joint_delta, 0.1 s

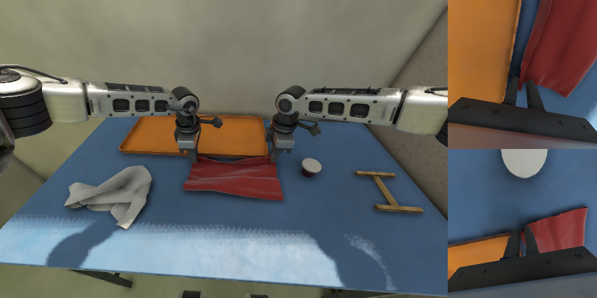R joints 89 28 -107 79 93 -73 -39, 513 -149 41, 0 0 -100, -100 1 0, 12. L joints 90 25 -109 79 -86 71 -37, 505 121 37, 0 0 -100, -100 1 0, 18. Torso joints 389. Base. Camera 121 4 465, 70 3 -71, 4 -100 0

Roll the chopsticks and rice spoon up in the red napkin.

R502494505486505493490507 L501494504483506506487506 B500500500
